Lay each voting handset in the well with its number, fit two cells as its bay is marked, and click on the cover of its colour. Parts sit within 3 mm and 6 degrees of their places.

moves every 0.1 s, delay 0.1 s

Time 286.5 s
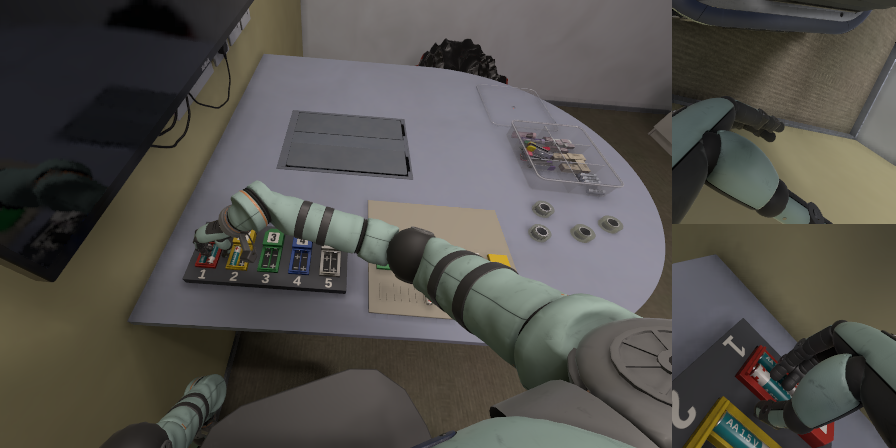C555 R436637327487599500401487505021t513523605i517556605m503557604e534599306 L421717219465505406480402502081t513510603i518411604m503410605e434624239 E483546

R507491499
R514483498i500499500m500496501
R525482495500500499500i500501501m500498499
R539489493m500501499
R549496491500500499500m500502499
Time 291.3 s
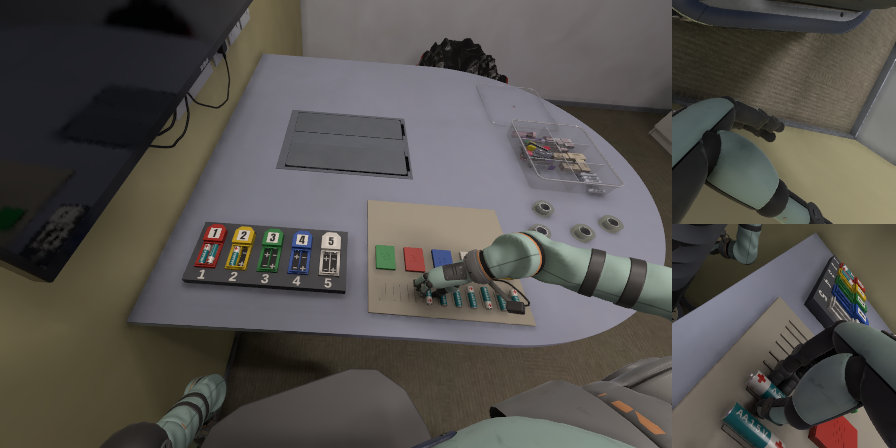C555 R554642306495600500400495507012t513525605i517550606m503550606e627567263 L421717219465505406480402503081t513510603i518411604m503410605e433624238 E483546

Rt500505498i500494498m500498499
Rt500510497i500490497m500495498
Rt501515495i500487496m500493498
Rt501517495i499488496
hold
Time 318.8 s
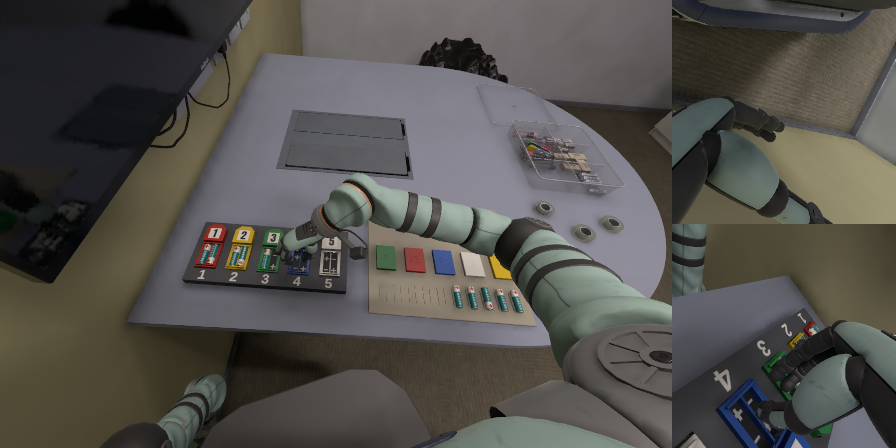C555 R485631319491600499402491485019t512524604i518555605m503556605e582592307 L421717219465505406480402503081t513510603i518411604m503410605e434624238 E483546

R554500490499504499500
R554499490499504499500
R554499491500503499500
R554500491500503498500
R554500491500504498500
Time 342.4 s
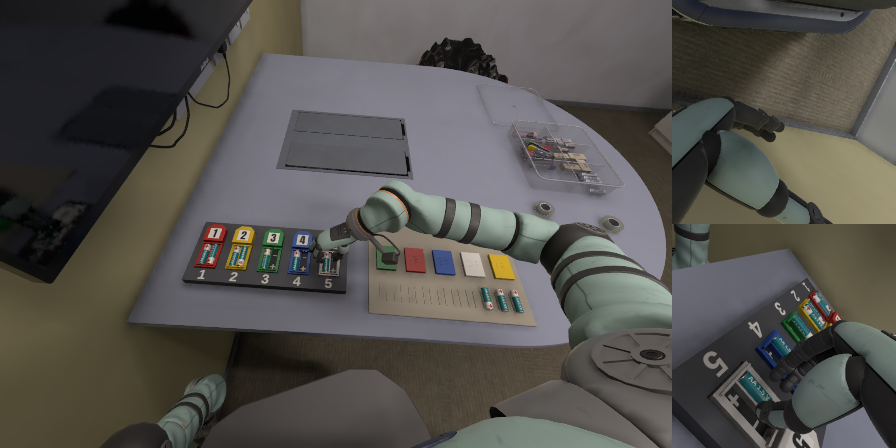C555 R499634323493600501401493492019t513523605i517555606m504555605e593588302 L421717219465505406480402503081t513510603i518411604m503410605e434624238 E483546

R507500502498484502500
R504504502499488502500
R501507500499494501500
R500510499
R500512499
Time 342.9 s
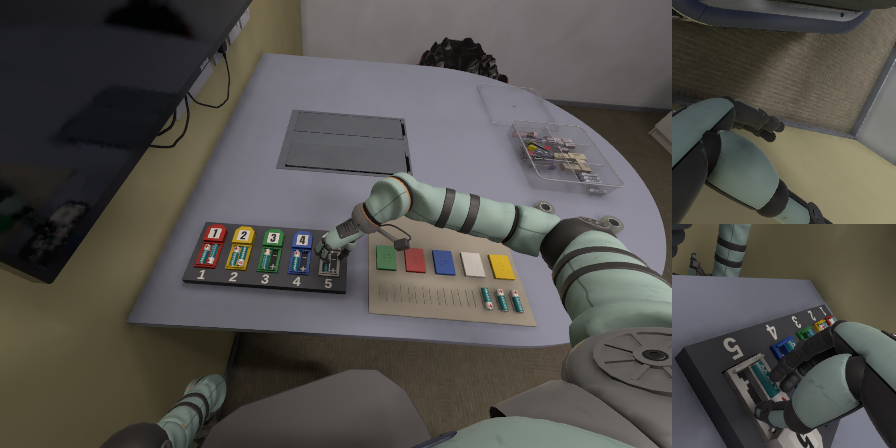C555 R502636324489599496405489473019t513523605i517555606m504555605e593586304 L421717219465505406480402503081t513510603i518411604m503410605e434624238 E483546

R501511499
Rm500501501
Rm500502501
Ri501502501
Rm500503502
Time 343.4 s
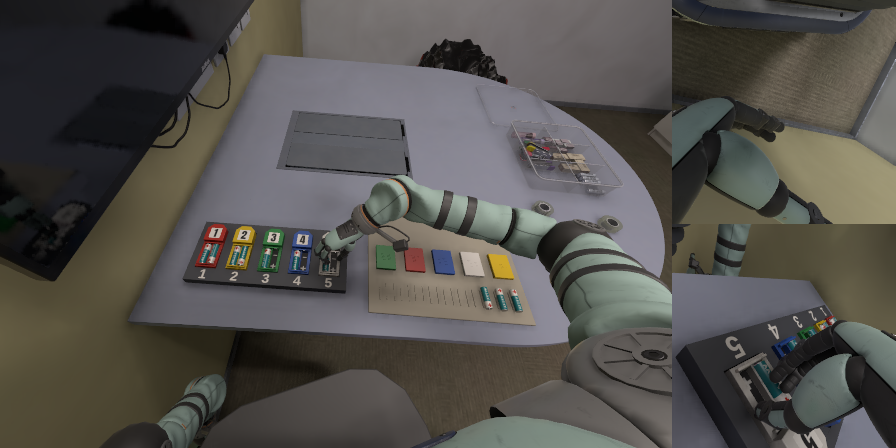C555 R501637325488599496405487472018t513523605i517554605m504554604e593587304 L421717219465505406480402502081t513510603i518411604m503410605e434624239 E483546

R501507499t500501500
R501501499
R504493498i501502501m499503502
R509483497501501499500m499503502
R520480494501503499500m500501500
R533488490501504499500i499499500m500499499e529481485
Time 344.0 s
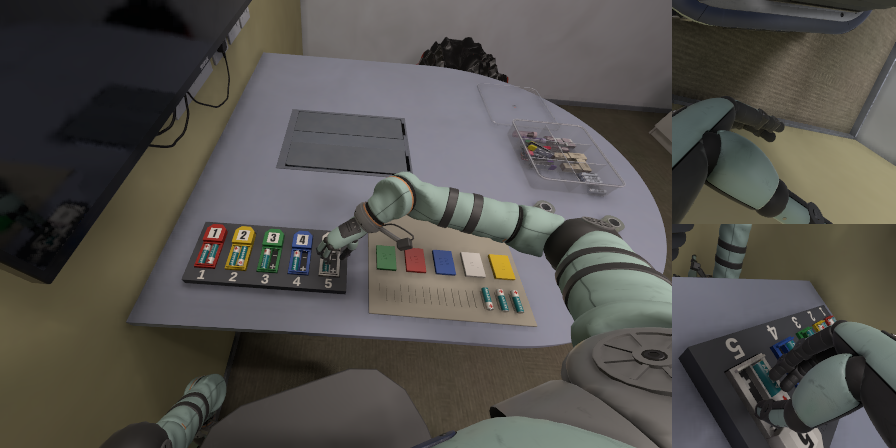C555 R504633323489599497404488473020t513524605i518556606m503557606e595585302 L421717218465505406480402503081t513510603i518411604m503410605e434624238 E483546

R543495488500505499500
R548498488500505499500
R551499488500506499500m500499500
R552500488500506498500
R551499487500506498500
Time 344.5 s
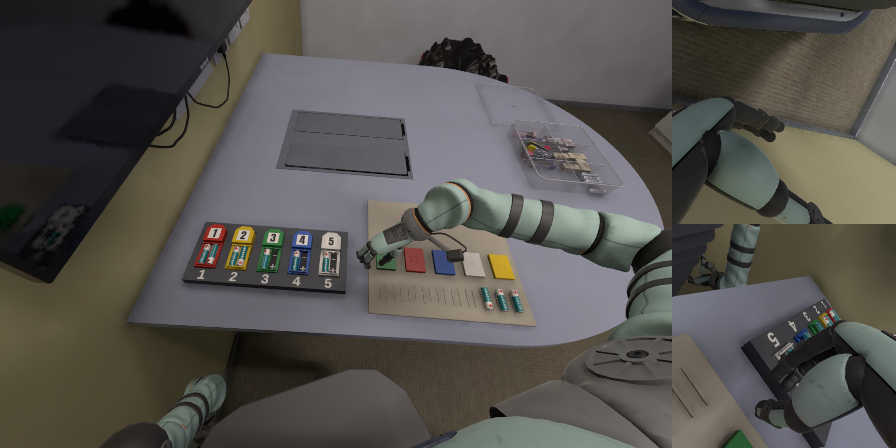C555 R527631318490600499402490483019t513524605i517555606m503556605e614572289 L421717219465505406480402503081t513510603i518411604m503410605e433624238 E483546

R551499487499506499500
R551499487499506499500
R552499487500506498500
R548499487500505498500
R540500489500504499500
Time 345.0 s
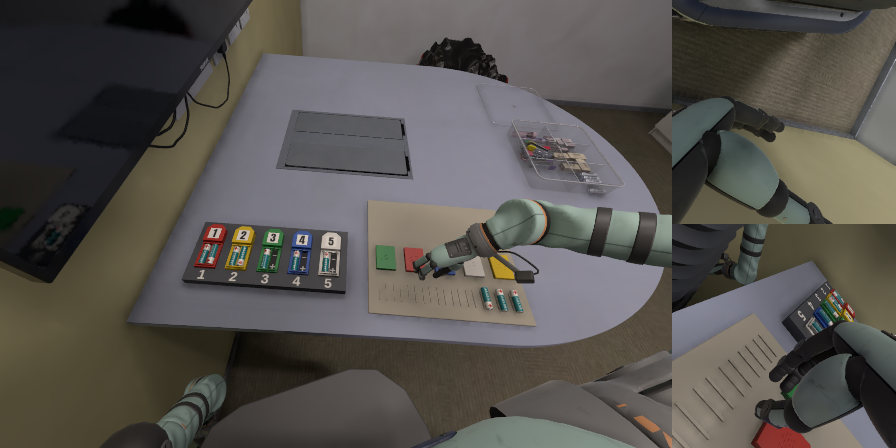C555 R555631312492600500400492494019t513524605i517555606m503555605e625549273 L421717219465505406480402503081t513510603i518411604m503410605e433624238 E483546

R535500490499504499500
R536499490499504499500
R542499488500505499500e511505463
R543502488500505498500e512514459
R534509490500504498500e507516473
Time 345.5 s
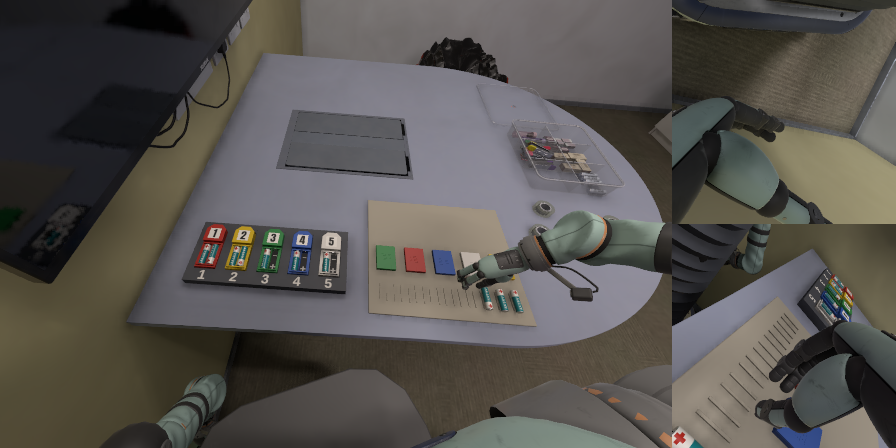C555 R577631307493600500400493502019t513524605i517555606m503555605e628541260 L421717219465505406480402503081t513510603i518411604m503410605e434624238 E483546

R520514494
R508513497
R501509499
hold
hold
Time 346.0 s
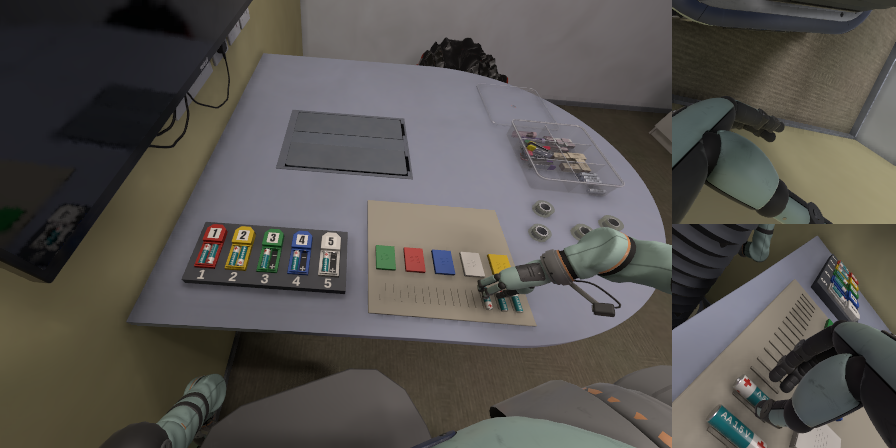C555 R587637304495600500400495506019t513524605i517555606m503555605e630547254 L420717219465505406480402503081t513510603i518411604m503410605e433624238 E483546

R500498498
hold
R499501499500501500500
R498507499
R498510499
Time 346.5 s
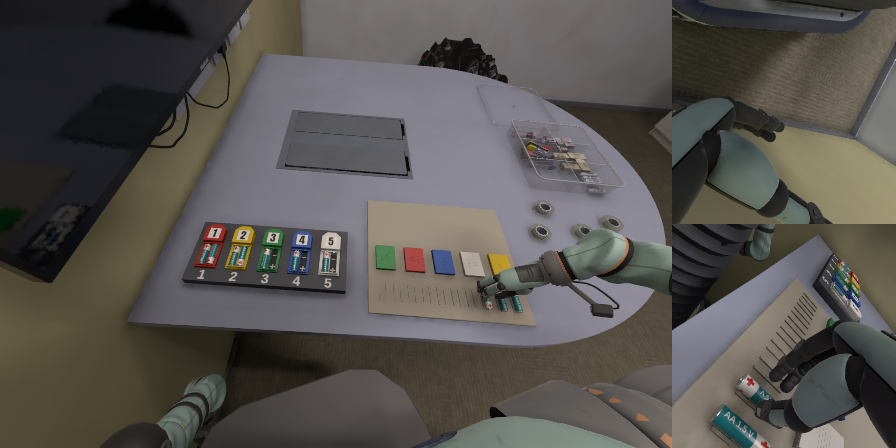C555 R587638304495600500400495506019t513524605i517555606m503555605e630547254 L420717219465505406480402503081t513510603i518411604m503410605e433624238 E483546

R499508499
R499505499
hold
hold
hold
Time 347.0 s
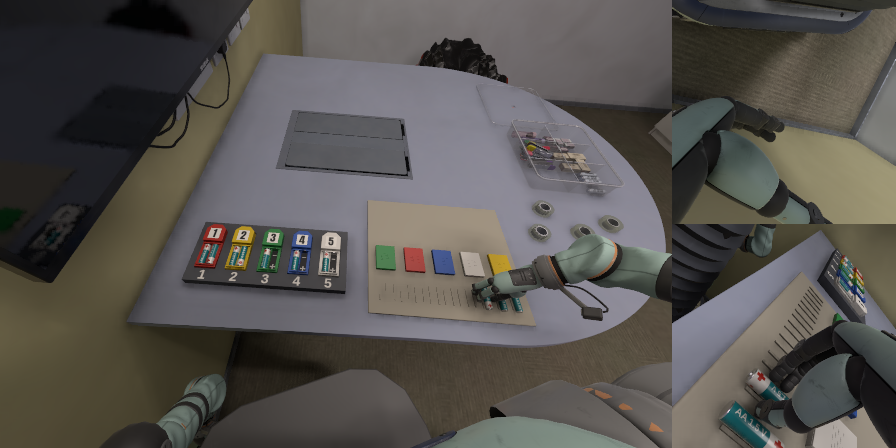C555 R587642304495600500400495507019t513523605i517555606m503555605e630550255 L421717219465505406480402502081t513510603i518411604m503410605e433624238 E483546

Rt500504500i500496500m500497500
Rt500506500i500494500m500494500
Rt500506500i500493500
R499501498t500508499i500493499m500494499
Rt500509499i500498500m500494500
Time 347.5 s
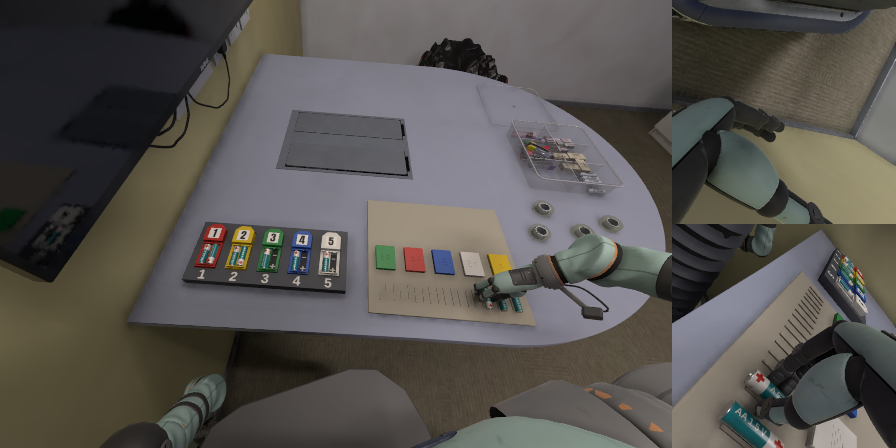C555 R587642305495600500400495507013t513524606i517550606m503550606e630550256 L421717219465505406480402503081t513510603i518411604m503410605e433624239 E483546

Rt500510499m500499500
Rt500508498i500496499m501498499
Rt500513496i500492497m501497498
Rt501517494i500489496m501495497
Rt501519494i499489496m500494497
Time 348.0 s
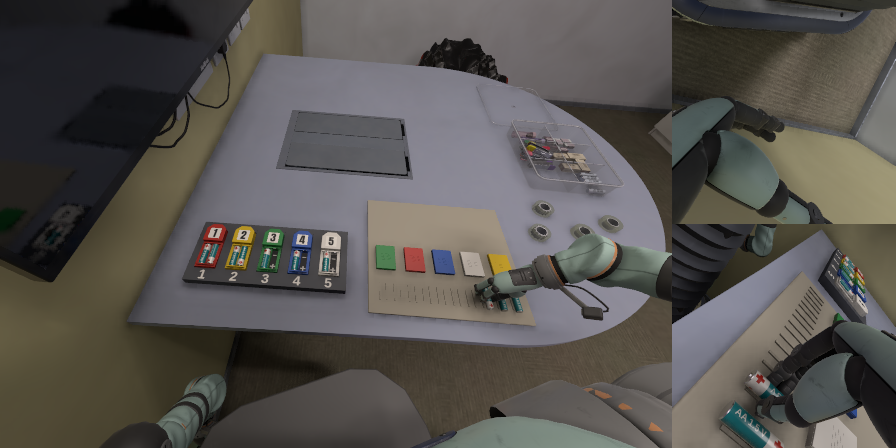C555 R587642305495600500400495507010t513526606i518548606m504549606e630550256 L421717219465505406480402503081t513510603i518411604m503410605e433624239 E483546

Ri499490496
hold
Rt502518494
R500501499
hold
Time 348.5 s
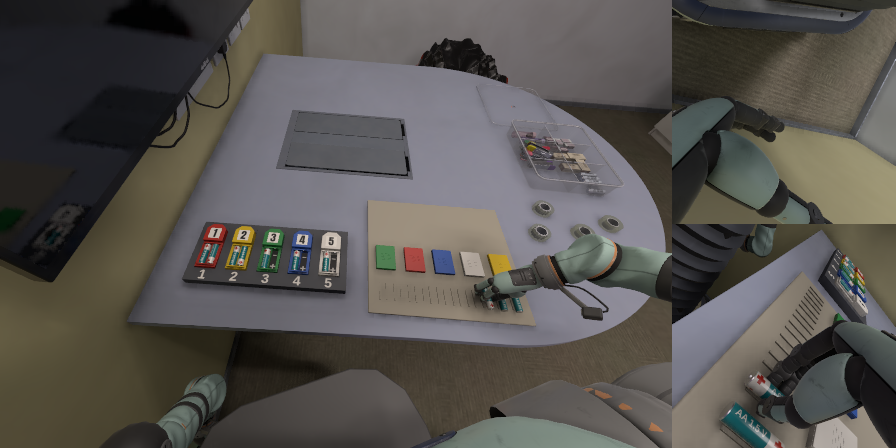C555 R587642304495600500400495507010t512526605i518547605m503549606e630550256 L421717219465505406480402503081t513510603i518411604m503410605e433624239 E483546

R500500499
R500498499
R500493499
R499486499
R495477499
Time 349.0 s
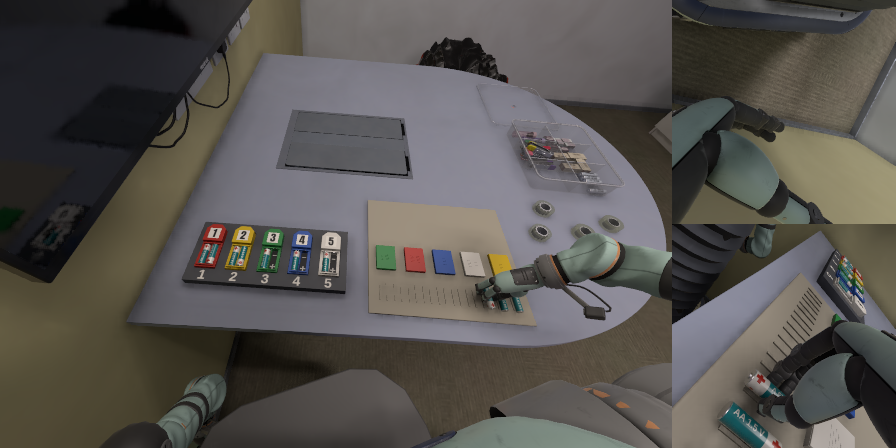C555 R587640304495600500400495507009t512527605i518548606m503549605e630549255 L420717219465505406480402503081t513510603i518411604m503410605e433624238 E483546

R491473499
R480479501
R468489504499500501500
R460496507499500502500
R456498507499500503500
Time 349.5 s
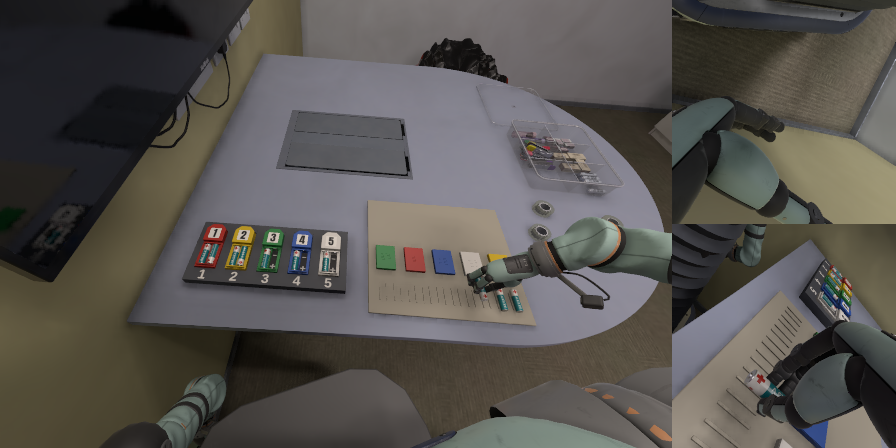C555 R576631306494600499400494507009t512527605i518548606m503549605e629542257 L420717219465505406480402503081t513510603i518411604m503410605e433624238 E483546

R456498507
R456498506500500502500
R456498506499500502500t503517494m500494497
R455498506499500503500
R455498507
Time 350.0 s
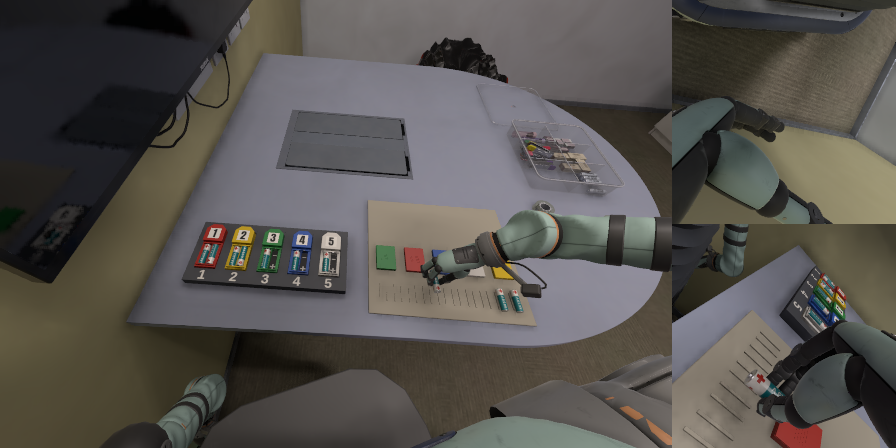C555 R553631310491600498401491507009t513527605i518548606m503549605e625546273 L421717219465505406480402503081t513510603i518411604m503410605e433624238 E483546

R455498507500500502500
R455498507499500502500
R455498506499500502500
R455498506500501502500
R456498506500501503500
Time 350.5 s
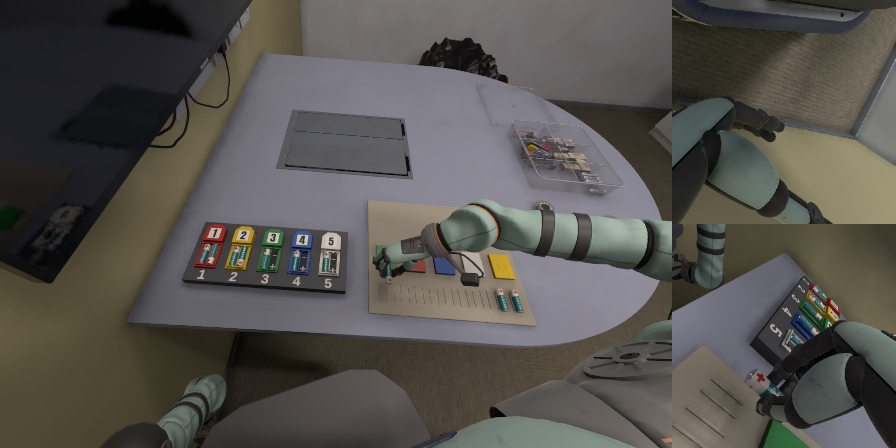C555 R528631314487599496401487507009t513527605i518548606m503549605e619565284 L421717219465505406480402503081t513510603i518411604m503410605e433624238 E483546

R456498506499500503500
R456498506
R456498507500500502500
R457498507500500502500
R457498506499500502500
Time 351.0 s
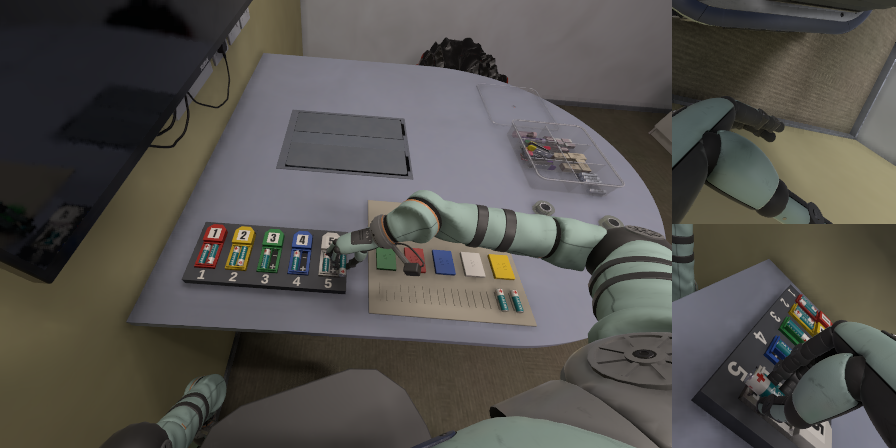C555 R504631318483598494402484507009t513527605i518548606m503549605e604582297 L421717219465505406480402503081t513510603i518411604m503410605e434624238 E483546

R456498506
R456498506500501502500
R457498506500501503500
R458500505500500503500e462509513
R460501505500500502500
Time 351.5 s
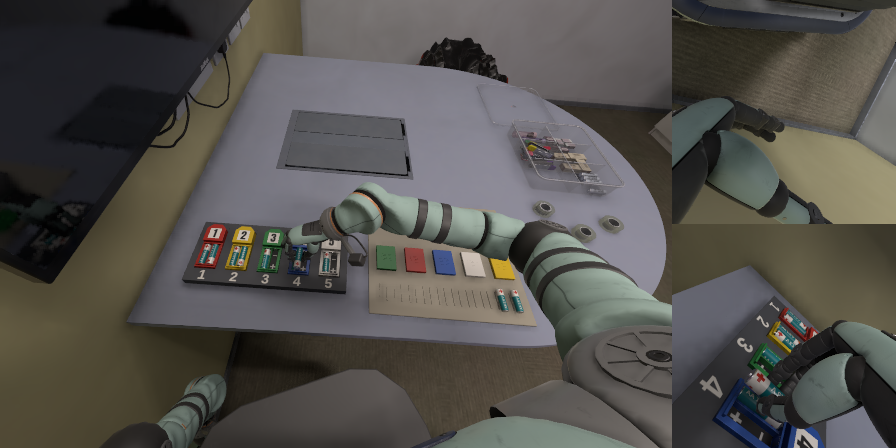C555 R480631322480598493402480508009t513527605i518548606m503549605e584592306 L421717219465505406480402503081t513510603i518411604m503410605e434624238 E483546

R469505505
R481508503500500501500
R492505501
R498501499
hold
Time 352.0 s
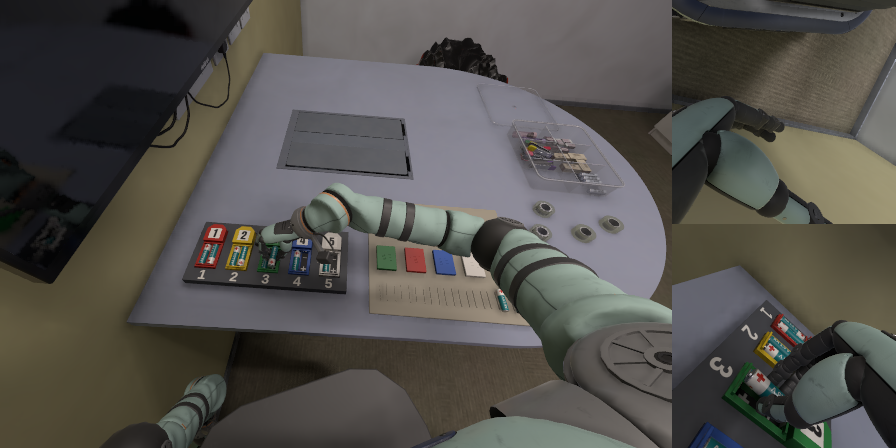C555 R468634324478597492403479508009t513527605i518548606m503549605e570595309 L421717219465505406480402503081t513510603i518411604m503410605e434624238 E483546

hold
R501500501501501501500
R500502501
R500502501501501500500
R501501501502501500500
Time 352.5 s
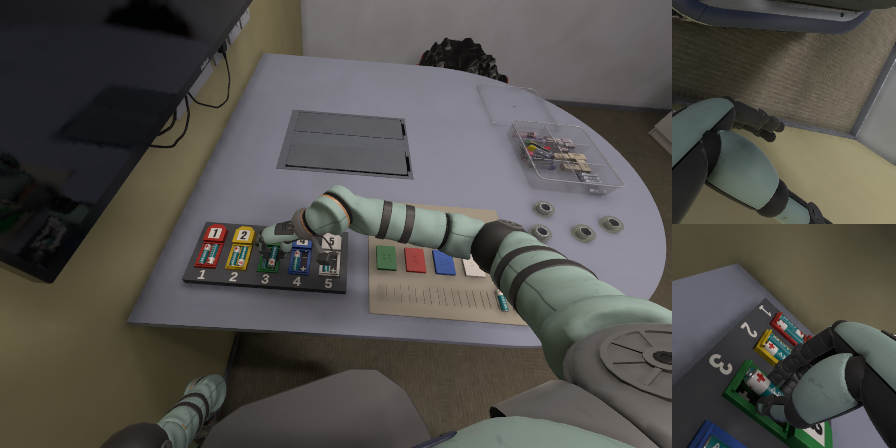C555 R467635324477597493403478508009t513527605i518548606m503549605e570596308 L421717219465505406480402503081t513510603i518411604m503410605e434624238 E483546

R501501500505500500500
R500500498508500500500t502517495i499488496
R500499497507500500500e500506495
R500499498
hold
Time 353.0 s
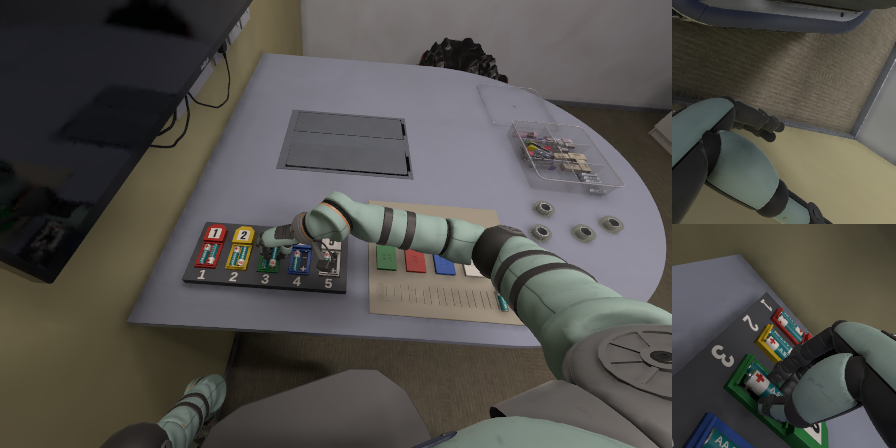C555 R468636325477597503403477507009t513527605i519548606m503549605e571597307 L421717219465505406480402503081t513510603i518411604m503410605e434624238 E483546

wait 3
R500500499
hold
hold
Rt501509498i499494498m500497499
Rt500499500i500499500m500499500
Ri500501500m500501500
Rt500498500i500501500m500502500
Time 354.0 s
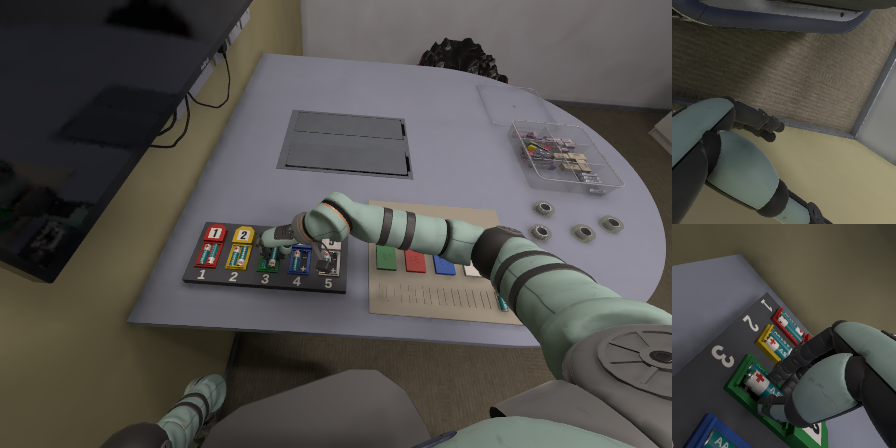C555 R467636325477597503403477507010t513526605i519549607m503549606e571598307 L421717219465505406480402503081t513510603i518411604m503410605e434624238 E483546

Rt500497500i500502500m500502500
Rt500496500i500502499m500503499
Rt500494500i500507499m500505500
Rt500494500i499506499
Rt500498499i499503499m501502500
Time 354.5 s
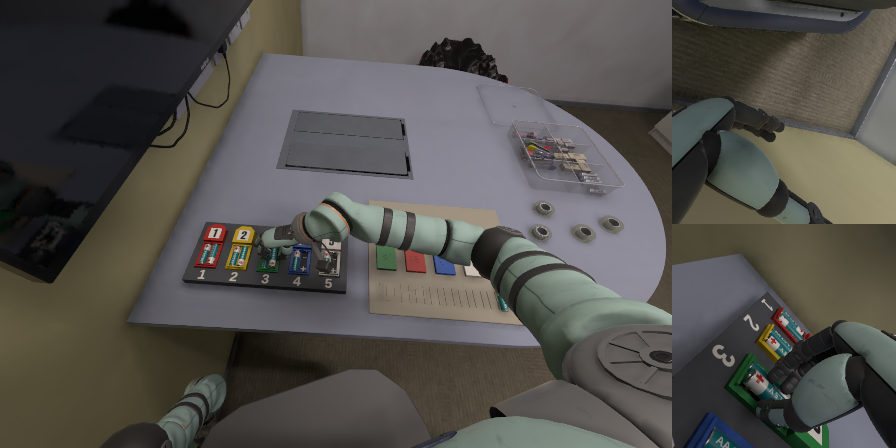C555 R467637325478597503403477507019t513522605i519554606m503554605e571598307 L421717219465505406480402503081t513510603i518411604m503410605e434624238 E483546

R500499499t500501500i499500500
Rt500502500
hold
Rt499502500
hold
Rt499502499
hold
R501497499500497499500
R502492499500492497500
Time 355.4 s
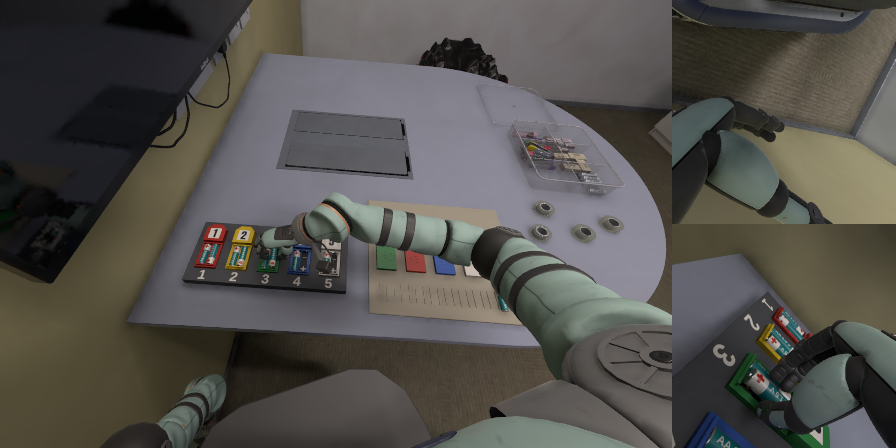C555 R467637325477597503403477507019t512524604i517555606m504555605e571598307 L421717219465505406480402503081t513510603i518411604m503410605e434624238 E483546

R504490499500488496500t500499500
R508491500500486495500
R509495501500484494500
R506499501500483495500
R503503501500487496500
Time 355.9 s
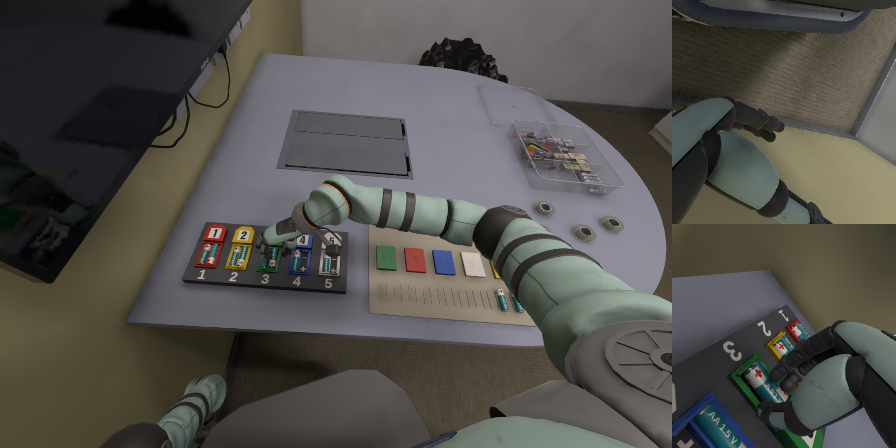C555 R471634325485599499402485484019t512524604i517555606m504555605e570590313 L421717219465505406480402503081t513510603i518411604m503410605e434624238 E483546

R501507500
R500510500
R501514499
R501514500
R501511500i501501500
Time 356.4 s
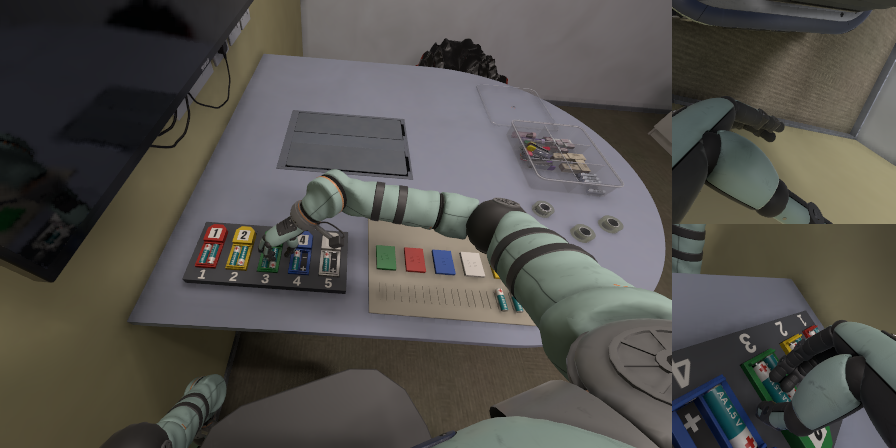C555 R471637326488599497405488473018t512523604i517554605m504555604e567589315 L421717219465505406480402502081t513510603i518411604m503410605e434624239 E483546

Ri501502501m500501502
hold
Rm499502502
R502507500i501504502
R502501500i501505502m499503503
R504493500500499498500
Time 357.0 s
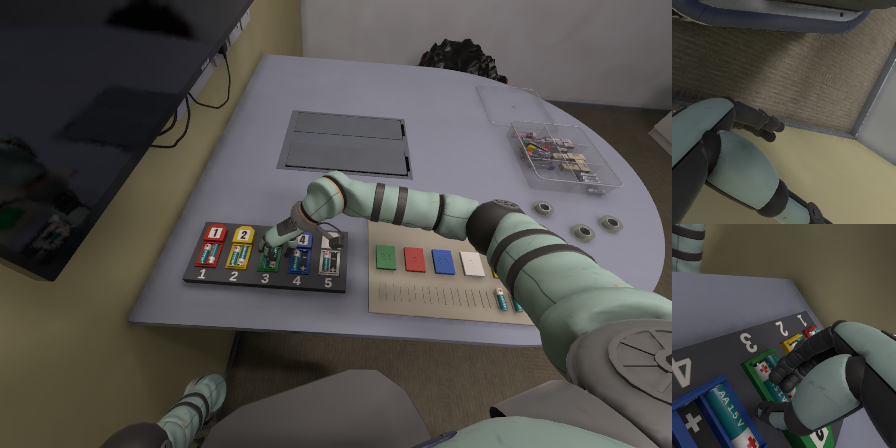C555 R471637326487599497405487473017t512523604i518553604m503554604e567589315 L421717219465505406480402502081t513510603i518411604m503410605e434624239 E483546

R507484499500495499500i500504501
R516481496500489499500i499500500
R529488493500483499500i499498499m501499498
R541495492500476499500
R549498492501470499500m500499499
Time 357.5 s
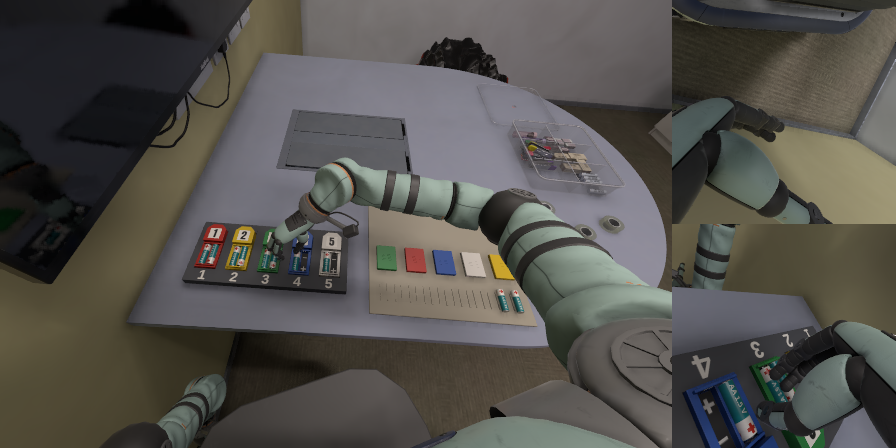C555 R479631324490599495410489458020t512523604i518556606m503556606e572584315 L421717219465505406480402503081t513510603i518411604m503410605e434624238 E483546

R553499492501467500500
R553499491500467499500
R554499490500467498500
R554499490500466499500
R554499490500466499500
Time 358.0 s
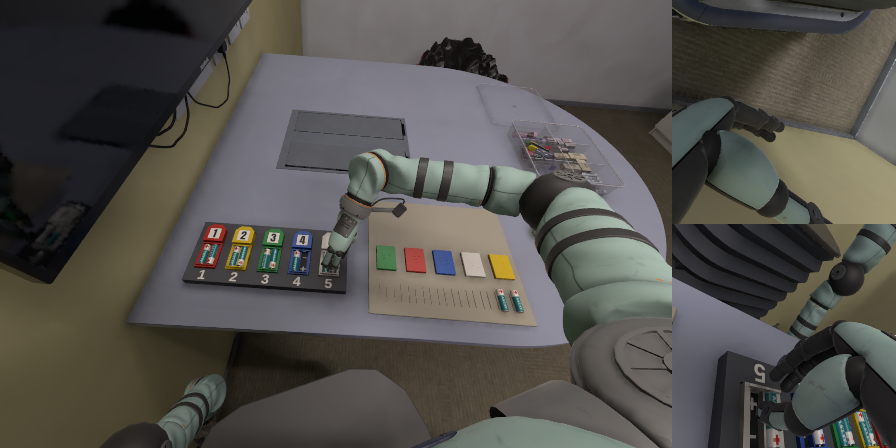C555 R507631319494600493449491415019t512523604i518555605m503555605e583573315 L421717219465505406480402503081t513510603i518411604m503410605e434624238 E483546

R554499490501466499500
R554499490501466498500
R554500490501467498500
R554499491501467499500
R555499491501466499500
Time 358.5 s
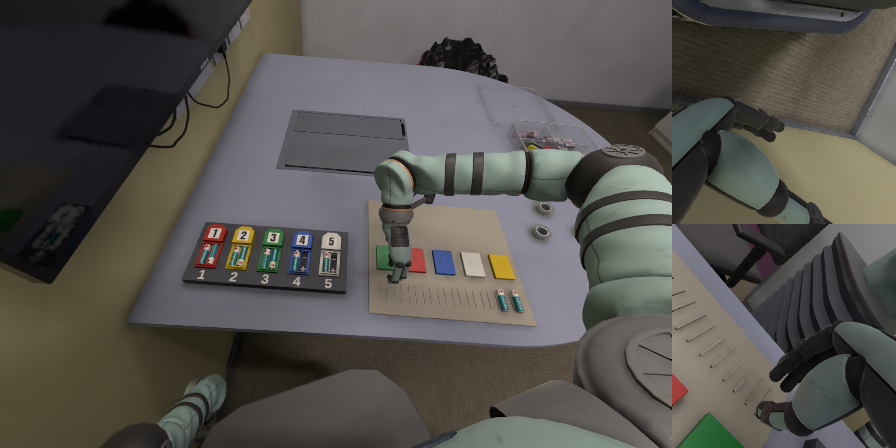C555 R537631314499600492509492401019t512523604i518555605m503555605e592561314 L421717219465505406480402503081t513510603i518411604m503410605e434624238 E483546

R555499490501466499500
R554499490501466499500
R554499490501466499500
R554499490501466499500
R555499490501466499500
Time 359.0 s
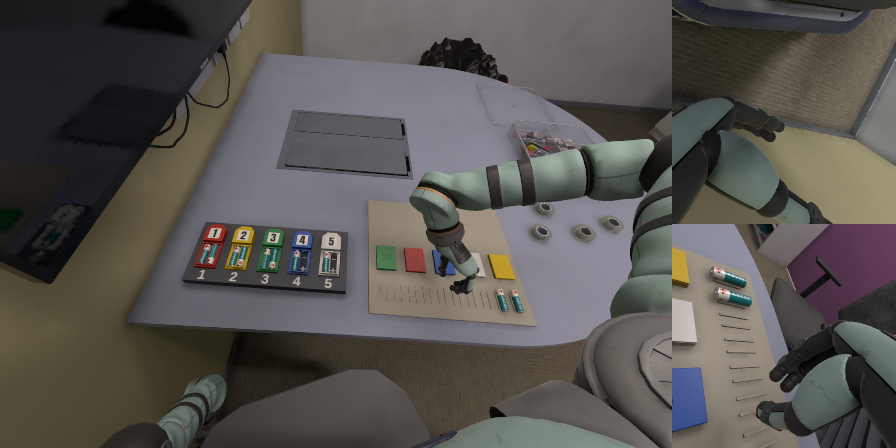C555 R566631310503600495566494425019t512523604i518555605m503555605e602548307 L421717219465505406480402503081t513510603i518411604m503410605e434624238 E483546

R555499490501466500500
R552498490501468500500
R548498491501470499500
R540503492501474499500
R529510494501481500500
